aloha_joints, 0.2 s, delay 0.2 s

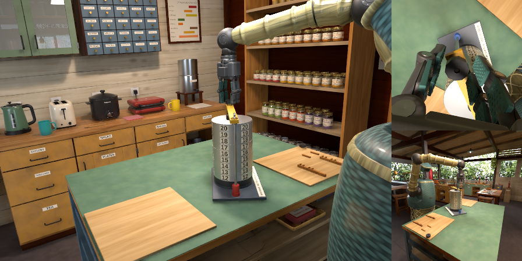R joints 145 7 34 75 -24 -79 97, 807 -31 324, 0 1 -100, -91 -41 -1, 44. Torso joints 536. Camera -212 561 529, 88 -38 -27, -41 -91 -6
[2.537, 0.128, 0.601, 1.315, -0.424, -1.373, 1.689, 0.39, 0.536]

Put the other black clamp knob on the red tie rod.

[2.543, 0.155, 0.624, 1.259, -0.445, -1.448, 1.531, 0.39, 0.536]
